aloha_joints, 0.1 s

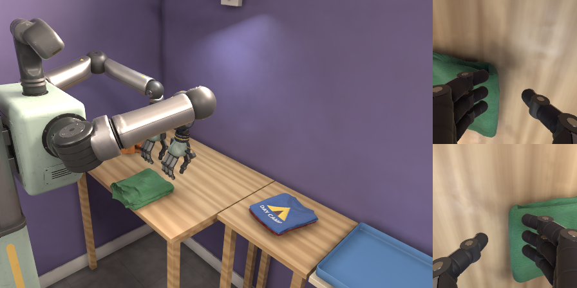R joints 107 21 -115 96 -69 22 -16, 510 -82 84, -13 6 -99, -99 -2 13, 43, tips 0 -31 145, 23 30 147, 0 30 147, -23 30 147. L joints 106 20 -113 94 -70 22 -16, 512 75 83, -14 -6 -99, 99 0 -14, 43, tips 0 31 145, 23 -29 147, 0 -30 147, -23 -30 147. Torso joints 673. Base. Camera -227 -1024 788, 65 63 -43, 72 -69 6
[1.855, 0.345, -1.976, 1.645, -1.223, 0.391, -0.275, 0.34, 0.000, 0.031, 0.145, 0.023, -0.029, 0.147, 0.000, -0.030, 0.147, -0.023, -0.030, 0.147, 1.876, 0.367, -1.999, 1.681, -1.198, 0.386, -0.277, 0.34, 0.000, -0.031, 0.145, 0.023, 0.030, 0.147, 0.000, 0.030, 0.147, -0.023, 0.030, 0.147, 0.673, 0.000, 0.000, 0.000]

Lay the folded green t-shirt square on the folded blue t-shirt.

[1.837, 0.351, -1.971, 1.674, -1.214, 0.374, -0.251, 0.33, 0.000, 0.030, 0.145, 0.023, -0.028, 0.147, 0.000, -0.029, 0.147, -0.023, -0.029, 0.146, 1.857, 0.372, -1.997, 1.697, -1.193, 0.382, -0.266, 0.34, 0.000, -0.031, 0.145, 0.023, 0.029, 0.147, 0.000, 0.030, 0.147, -0.023, 0.029, 0.147, 0.673, 0.000, 0.000, 0.000]
